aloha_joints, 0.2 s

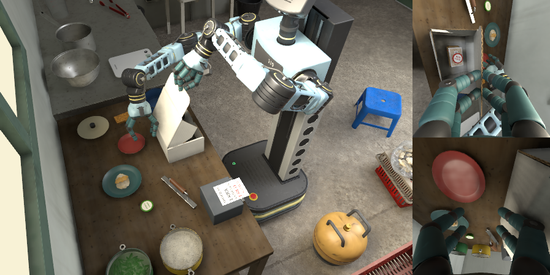R joints 82 8 -71 45 -92 79 34, 631 -8 85, 9 41 -91, -100 2 -10, 56, tips 19 -36 131, 19 36 131, -19 36 131, -19 -36 131. L joints 124 19 -90 106 86 -91 -92, 468 0 281, 60 2 -80, 80 2 60, 0, tips 19 6 130, 19 -7 130, -19 -7 131, -19 6 130. Torso joints 576. Base. Camera 722 821 1012, -25 -59 -77, -92 39 0
[2.156, 0.328, -1.569, 1.842, 1.506, -1.588, -1.606, 0.00, 0.019, 0.006, 0.130, 0.019, -0.007, 0.130, -0.019, -0.007, 0.131, -0.019, 0.006, 0.130, 1.437, 0.139, -1.232, 0.791, -1.606, 1.378, 0.593, 0.50, 0.019, -0.036, 0.131, 0.019, 0.036, 0.131, -0.019, 0.036, 0.131, -0.019, -0.036, 0.131, 0.576, 0.000, 0.000, 0.000]

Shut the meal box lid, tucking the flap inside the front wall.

[2.163, 0.338, -1.576, 1.954, 1.467, -1.589, -1.503, 0.00, 0.019, -0.006, 0.124, 0.019, 0.010, 0.121, -0.019, 0.011, 0.120, -0.019, -0.011, 0.121, 1.436, 0.140, -1.232, 0.793, -1.606, 1.378, 0.594, 0.50, 0.019, -0.037, 0.130, 0.019, 0.036, 0.130, -0.019, 0.037, 0.131, -0.019, -0.037, 0.131, 0.576, 0.000, 0.000, 0.000]
